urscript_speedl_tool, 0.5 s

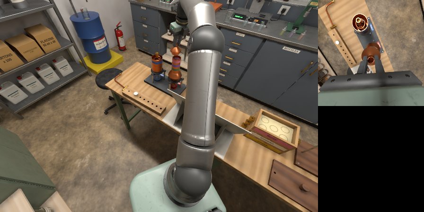R 103 396 756, -10 98 15, 83 0 55, 20. Base. Head -21 53. Camera 765, 0 80 60, 100 0 0

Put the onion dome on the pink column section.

speedl(in_tool([-0.016, 0.011, 0.036, 0.00, 0.00, 0.00]), a=5)
rq_move(234)
set_base([0.000, 0.000, 0.000])
set_head([0.00, 0.00])
